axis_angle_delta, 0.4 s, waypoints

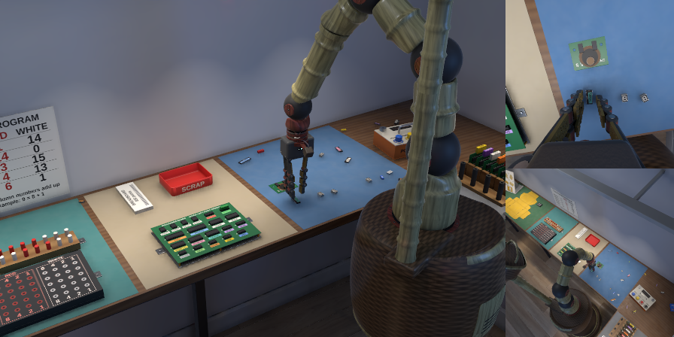R 458 1 47, 0 0 -100, -40 -91 0, 27. Base. Camera -520 1213 990, 60 -63 -49, -73 -69 -1

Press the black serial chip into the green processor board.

position: -0.3 0.3 -2.0; rotation: -0.09 0.09 0.99 0.5
